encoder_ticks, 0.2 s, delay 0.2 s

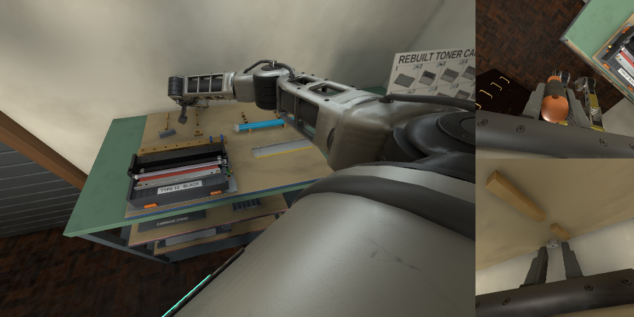R joints 77 23 -92 54 -142 72 90, 677 -293 30, 50 -50 -71, 71 70 0, 24. L joints 121 61 -87 116 -62 110 -120, 336 249 288, 0 0 -100, 0 -100 0, 33. Torso joints 391. Base. Head -38 51. Camera 100 -46 418, 50 -38 -78, -61 -79 0
2928,2309,999,2664,436,2870,3071,24,3429,2740,1057,3363,1345,3300,688,33,391,0,0,2048,1620,2631

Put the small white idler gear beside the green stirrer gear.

2926,2310,998,2662,435,2866,3071,24,3429,2740,1057,3363,1346,3300,688,0,391,0,0,2048,1621,2631
